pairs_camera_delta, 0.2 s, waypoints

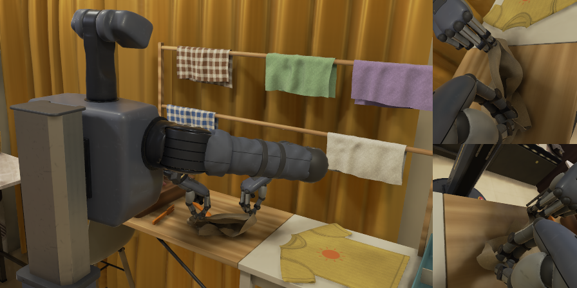R 120 222 1394, -3 96 28, -94 6 -33, 0, tips 16 45 122, 24 56 125, 6 53 124, -10 43 56, -22 42 51. L -62 232 1374, -4 96 28, -97 4 -25, 0, tips 15 -45 122, 23 -56 125, 6 -55 124, -10 -43 56, -22 -42 51. Base. Camera 680, 4 -96 -28

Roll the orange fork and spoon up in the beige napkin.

R: position x=+0 y=+0 z=-1 rotation rx=+0.0 ry=+0.5 rz=+0.1 thumb thumb_x=+1 thumb_y=+14 thumb_z=-6 index index_x=-2 index_y=-10 index_z=-4 middle middle_x=-1 middle_y=-6 middle_z=-4 ring ring_x=+0 ring_y=+0 ring_z=+0 little little_x=+0 little_y=+0 little_z=+0 | L: position x=-1 y=+0 z=+0 rotation rx=-0.5 ry=+0.4 rz=+0.3 thumb thumb_x=+2 thumb_y=-14 thumb_z=-6 index index_x=-2 index_y=+8 index_z=-3 middle middle_x=-1 middle_y=+8 middle_z=-4 ring ring_x=+0 ring_y=+0 ring_z=+0 little little_x=+0 little_y=+0 little_z=+0 | base forward=+0 left=+0 turn_left=+0.0
